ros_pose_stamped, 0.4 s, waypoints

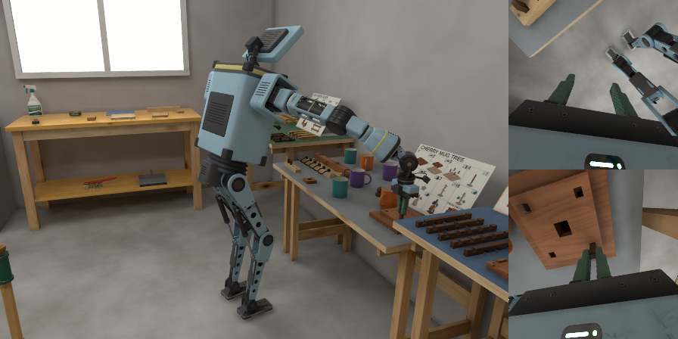R 281 -788 83, 0 0 -100, -26 -96 0, 11. L 257 170 147, 0 0 -100, -86 -51 0, 66. Base. Camera -1017 -1675 706, 52 80 -29, 84 -55 0
right_pose: {position: {x: 0.2806, y: -0.7885, z: 0.0828}, orientation: {x: -0.991, y: 0.133, z: -0.001, w: 0.001}}
right_gripper: {position: 0.0110}
left_pose: {position: {x: 0.2567, y: 0.1705, z: 0.1474}, orientation: {x: 0.868, y: -0.496, z: -0.001, w: 0.001}}
left_gripper: {position: 0.0658}
base: {forward: 0.0000, left: 0.0000, turn_left: 0.000}

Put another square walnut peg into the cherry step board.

right_pose: {position: {x: 0.2806, y: -0.7878, z: 0.0801}, orientation: {x: -0.991, y: 0.132, z: 0.002, w: 0.002}}
right_gripper: {position: 0.0000}
left_pose: {position: {x: 0.2567, y: 0.1701, z: 0.1472}, orientation: {x: 0.868, y: -0.496, z: -0.002, w: 0.001}}
base: {forward: 0.0001, left: -0.0002, turn_left: 0.000}
